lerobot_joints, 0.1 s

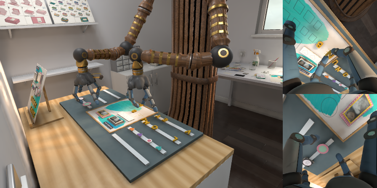R joints 26 27 -45 79 19 -98 18, 698 -193 80, 0 0 -100, 100 1 0, 83, tips 0 -58 179, 144 0 159, 0 45 179, -146 0 158. L joints 61 31 -105 108 30 -98 51, 500 104 78, -1 0 -100, -100 0 1, 19, tips 0 20 179, 133 0 167, 0 -19 179, -135 0 167. Torso joints 615. Base. Camera 1046 874 505, -55 -75 -36, -79 60 -6
{"right_j1.pos": 25.8, "right_j2.pos": 26.5, "right_j3.pos": -44.9, "right_j4.pos": 79.1, "right_j5.pos": 18.5, "right_j6.pos": -97.8, "right_j7.pos": 18.2, "right_grip.pos": 43, "right_thumb_x.pos": 0.0, "right_thumb_y.pos": -57.6, "right_thumb_z.pos": 179.1, "right_index_x.pos": 144.4, "right_index_y.pos": -0.2, "right_index_z.pos": 159.1, "right_middle_x.pos": 0.0, "right_middle_y.pos": 45.5, "right_middle_z.pos": 179.1, "right_ring_x.pos": -145.6, "right_ring_y.pos": 0.0, "right_ring_z.pos": 157.8, "left_j1.pos": 60.8, "left_j2.pos": 30.6, "left_j3.pos": -105.2, "left_j4.pos": 107.7, "left_j5.pos": 29.7, "left_j6.pos": -98.1, "left_j7.pos": 51.3, "left_grip.pos": 10, "left_thumb_x.pos": 0.0, "left_thumb_y.pos": 19.5, "left_thumb_z.pos": 178.9, "left_index_x.pos": 133.5, "left_index_y.pos": 0.0, "left_index_z.pos": 167.1, "left_middle_x.pos": -0.3, "left_middle_y.pos": -19.4, "left_middle_z.pos": 179.3, "left_ring_x.pos": -135.0, "left_ring_y.pos": 0.0, "left_ring_z.pos": 166.5, "t1.pos": 615.0, "forward.pos": 0.0, "left.pos": 0.0, "turn_left.pos": 0.0}

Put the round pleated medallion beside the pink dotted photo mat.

{"right_j1.pos": 28.7, "right_j2.pos": 26.2, "right_j3.pos": -44.6, "right_j4.pos": 78.0, "right_j5.pos": 17.9, "right_j6.pos": -96.7, "right_j7.pos": 14.7, "right_grip.pos": 35, "right_thumb_x.pos": 0.0, "right_thumb_y.pos": -45.0, "right_thumb_z.pos": 179.1, "right_index_x.pos": 145.9, "right_index_y.pos": -0.2, "right_index_z.pos": 157.7, "right_middle_x.pos": 0.0, "right_middle_y.pos": 41.4, "right_middle_z.pos": 179.1, "right_ring_x.pos": -146.1, "right_ring_y.pos": 0.0, "right_ring_z.pos": 157.3, "left_j1.pos": 53.2, "left_j2.pos": 28.7, "left_j3.pos": -100.4, "left_j4.pos": 105.3, "left_j5.pos": 28.3, "left_j6.pos": -98.5, "left_j7.pos": 53.4, "left_grip.pos": 2, "left_thumb_x.pos": 0.0, "left_thumb_y.pos": 16.0, "left_thumb_z.pos": 177.8, "left_index_x.pos": 134.4, "left_index_y.pos": 0.0, "left_index_z.pos": 166.7, "left_middle_x.pos": -0.3, "left_middle_y.pos": -14.6, "left_middle_z.pos": 177.8, "left_ring_x.pos": -135.3, "left_ring_y.pos": 0.0, "left_ring_z.pos": 166.4, "t1.pos": 614.6, "forward.pos": 0.0, "left.pos": 0.1, "turn_left.pos": 0.0}
